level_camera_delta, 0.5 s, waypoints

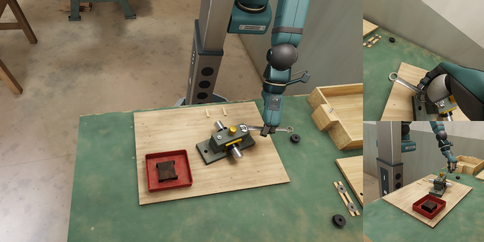R 322 609 406, 14 99 5, -25 9 -97, 8, tips 13 32 125, 22 54 125, 4 57 125. Base. Camera 725, 5 82 57, 100 -7 0

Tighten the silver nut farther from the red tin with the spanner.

R498500492499502499492t503524492i498490495m501489495 B500500500
